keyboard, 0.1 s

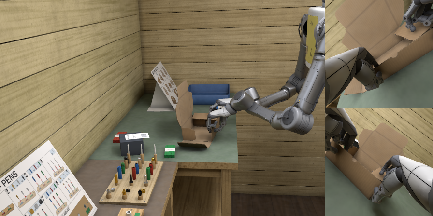R 265 660 2049, -51 86 -2, -86 -51 -2, 28, tips 15 20 122, 17 81 123, 7 47 80, -11 43 71. L 229 675 1878, -20 98 6, 93 21 -31, 0, tips 18 -42 120, 18 -65 133, 7 -47 73, -11 -43 67. Base. Camera 720, -1 27 96, 100 5 0

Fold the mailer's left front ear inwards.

R> x15 L> thumb 1 2 1 middle 0 0 -1 ring 0 0 -2
